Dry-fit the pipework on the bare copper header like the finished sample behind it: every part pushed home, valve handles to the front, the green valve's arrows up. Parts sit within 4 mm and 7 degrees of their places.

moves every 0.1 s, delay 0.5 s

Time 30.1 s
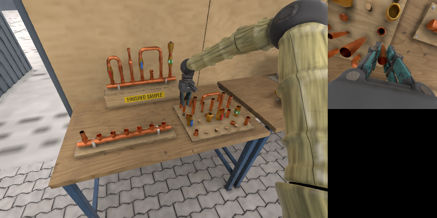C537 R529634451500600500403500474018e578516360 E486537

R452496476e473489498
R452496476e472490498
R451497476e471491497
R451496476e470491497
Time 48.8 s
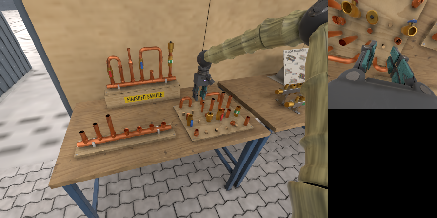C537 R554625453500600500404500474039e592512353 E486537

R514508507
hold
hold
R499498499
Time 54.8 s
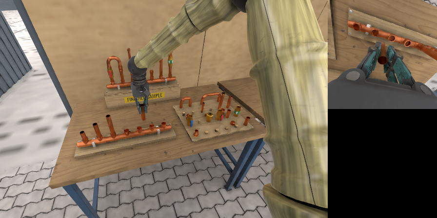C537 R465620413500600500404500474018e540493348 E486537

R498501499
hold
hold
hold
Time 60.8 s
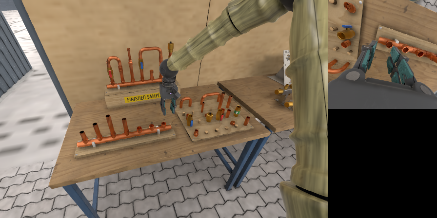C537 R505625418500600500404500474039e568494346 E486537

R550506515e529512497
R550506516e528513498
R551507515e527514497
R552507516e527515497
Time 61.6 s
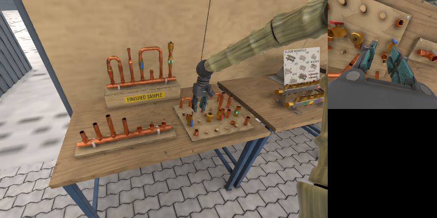C537 R549630431500600500404500474039e596504344 E486537

R550507515e520519499
R547509514
R540511512
R527512508
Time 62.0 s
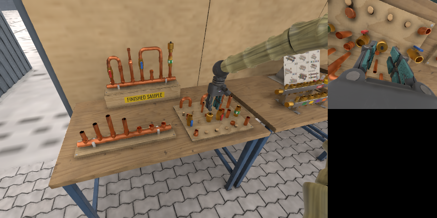C537 R572634438500600500404500474039e608511343 E486537

R515510505
R505505502
hold
R499499499
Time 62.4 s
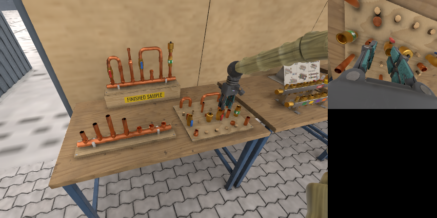C537 R594637444500600500404500474039e616519342 E486537

hold
hold
hold
hold
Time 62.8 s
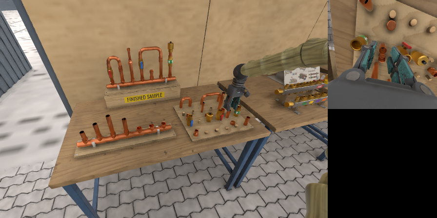C537 R602641446500600500404500474039e618523343 E486537

hold
R498498499
hold
R499499500
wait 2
R499508499
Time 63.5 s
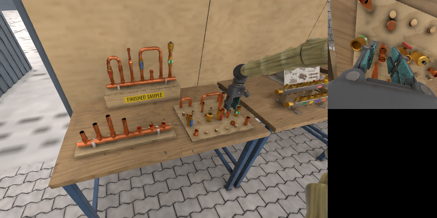C537 R602641446500600500404500474039e618523343 E486537

R500516498
R500522499e502512505
R500523500
R500519499
R499511499
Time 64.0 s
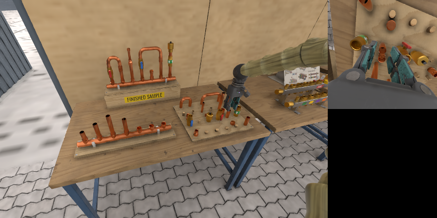C537 R602642446500600500404500474039e618523344 E486537

R499504499
hold
hold
R499499500500500500461
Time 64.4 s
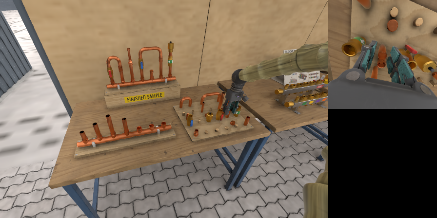C537 R602650446500600500404500474039e618527346 E486537

hold
hold
hold
hold
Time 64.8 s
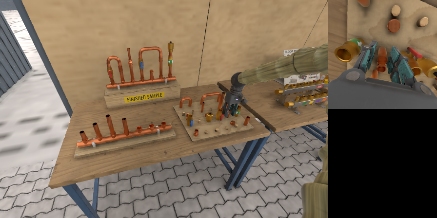C537 R602653446500600500404500474039e618529347 E486537

hold
R500496499
R500489499
R499480499
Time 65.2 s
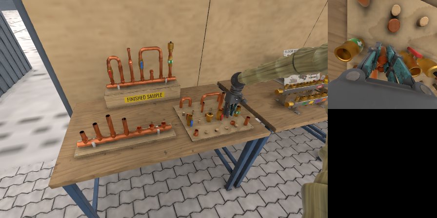C537 R602653446500600500404500474018e618529347 E486537

R499474500
R496469499
R491465497e501483489
R479466494e497481490
R465472490e489478494
R454482487e483478498
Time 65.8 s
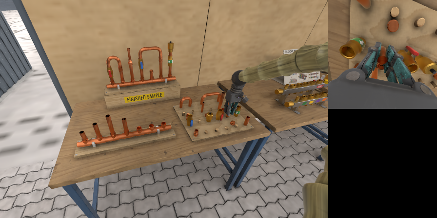C537 R602649446500600500404500474018e618526345 E486537

R448491486e480481501
R447497485e478484503
R447499485e477486504
R447499484e476486505
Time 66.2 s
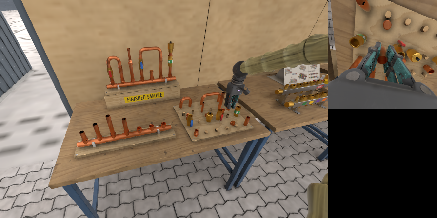C537 R598635445500600500404500474018e618519341 E486537

R447498484e475487505
R447498485e473487505
R447499485e472489506
R447499485e471489506
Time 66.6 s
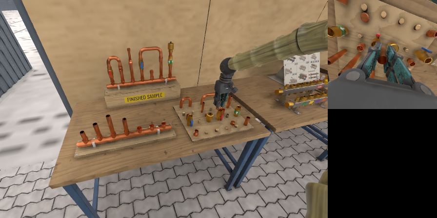C537 R577631439501600500404501474018e609510341 E486537

R447498485e469490505
R448498485e469491505
R447498485e468492505
R447498485e467492505
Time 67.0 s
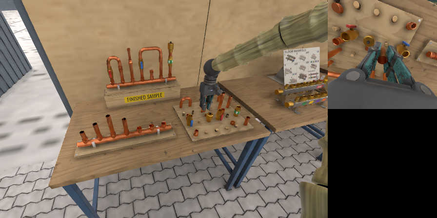C537 R554630433501600500404501474018e598504344 E486537

R447499485e466494505
R448499485e465494504
R447499485e465495503
R448499485e464496503
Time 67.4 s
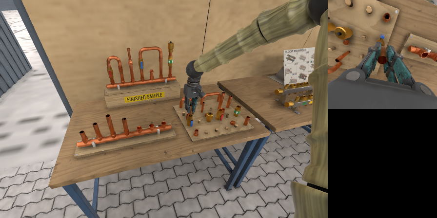C537 R531630427501600500404501474018e584500346 E486537

R448499485e464497502
R447498485e464498501
R447498485e463500501
R449500485e464501501
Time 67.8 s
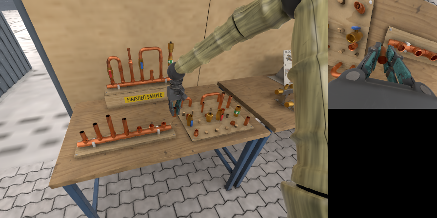C537 R509629421500600500404500474018e569497348 E486537

R453502486e466502501
R462503489e472503501
R474505493e481504501
R486505496
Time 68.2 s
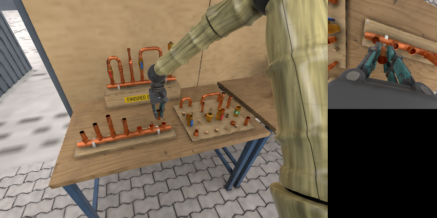C537 R483629414500600500403500474018e548495349 E486537

R495503499
hold
hold
hold
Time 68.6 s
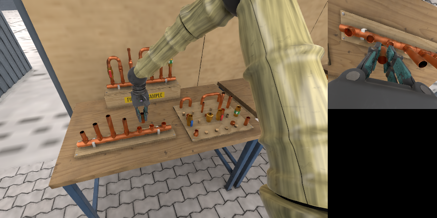C537 R464630409500600500404500474018e536496350 E486537

hold
R501500500
hold
hold
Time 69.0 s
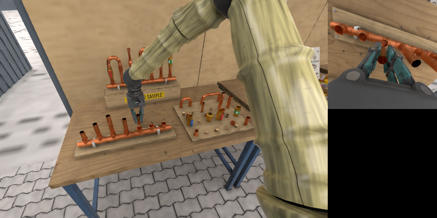C537 R462631408500600500404500474018e535497350 E486537

hold
R500503495
R500506491
R500508491
R500509495
R500509498
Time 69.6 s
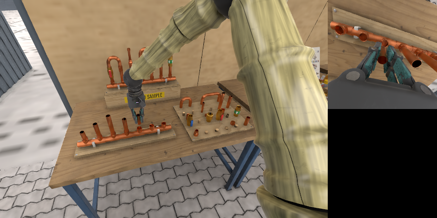C537 R462631408500600500404500474018e535497350 E486537

R500509499
R500509499
R499510499
R500511500
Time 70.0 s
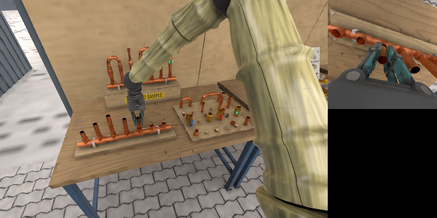C537 R462634406500600500404500474018e534496350 E486537

R500511500
hold
hold
R500500500
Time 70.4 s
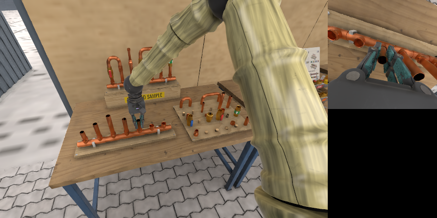C537 R462639405500600500404500474018e532498351 E486537

hold
hold
hold
R500500500500500500517
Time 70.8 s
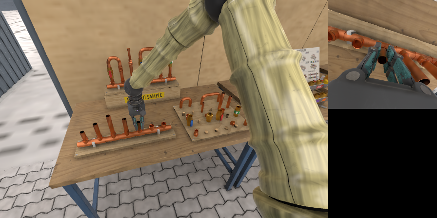C536 R462640406500600500404500474018e531499352 E486537

hold
hold
hold
hold
R499497500
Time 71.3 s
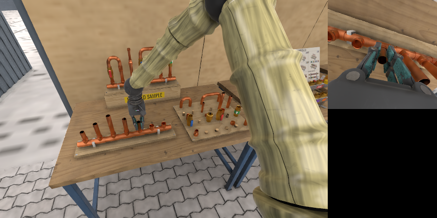C537 R462640405500600500404500474019e531499352 E486537

R500494499
R500487499
R500480499
R503474501
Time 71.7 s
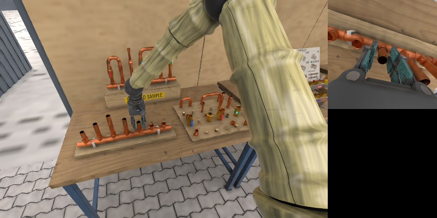C537 R462640405500600500404500474035e531499352 E486537

R508472503500500500504
R520478510e523492496
R533486516e530498501
R543494521e534502503
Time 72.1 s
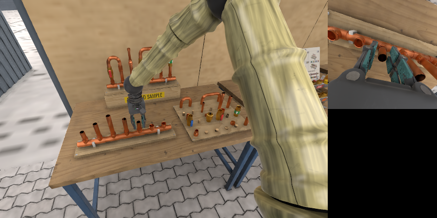C537 R462637405500600500404500474035e532498350 E486537

R548497524e536504504
R550497525e536505504
R550497525e535505503
R550498525e534506502
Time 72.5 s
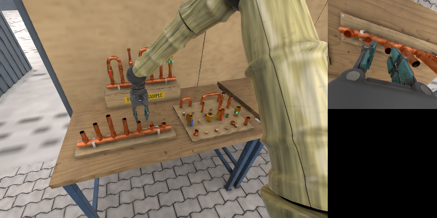C536 R469627408500600500404500474039e538493347 E486537

R550498525e533508501
R550498524e532509501
R550497524e531509501
R550497524e530509501
